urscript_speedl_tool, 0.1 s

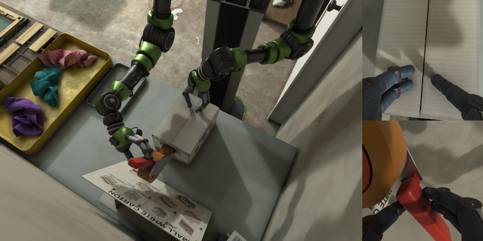R -115 772 235, 74 -12 -67, 38 -75 55, 18, tips 0 -23 146, 12 8 144, -12 17 146. L 47 892 495, -12 90 -42, -84 13 52, 23, tips 0 21 146, 12 -19 147, -12 -20 147. Base. Camera 1062, -1 90 44, 100 1 0

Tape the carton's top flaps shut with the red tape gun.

speedl(in_tool([0.000, 0.090, -0.005, -0.02, -0.02, -0.32]), a=5) # right
rq_move(249) # right
set_thumb([0.000, 0.000, 0.000]) # right
set_index([0.000, 0.000, 0.000]) # right
set_middle([0.000, 0.000, 0.000]) # right
speedl(in_tool([0.000, 0.000, 0.000, 0.00, 0.00, 0.00]), a=5) # left
rq_move(182) # left
set_thumb([0.000, 0.000, 0.000]) # left
set_index([0.000, 0.000, 0.000]) # left
set_middle([0.000, 0.000, 0.000]) # left
set_base([0.000, 0.000, 0.00])
